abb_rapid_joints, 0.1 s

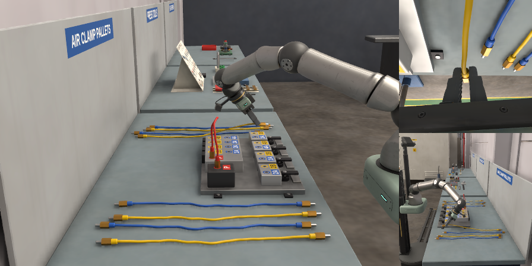R joints 34 66 -24 51 -9 84 -57, 421 -508 65, -57 -12 -81, 20 -98 0, 10. Torso joints 486. Base. Camera 587 1189 552, 3 -95 -30, -100 -3 -2
MoveAbsJ [33.8,66.2,-23.7,51.1,-8.5,84.3,-57.0], vmax, fine, tool0;
g_MoveTo 9.8;
Set_torso [486.5];
Set_base [0.0,0.0,0.0];

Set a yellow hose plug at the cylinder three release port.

MoveAbsJ [36.6,51.4,-19.8,67.8,-2.6,72.9,-59.9], vmax, fine, tool0;
g_MoveTo 0.0;
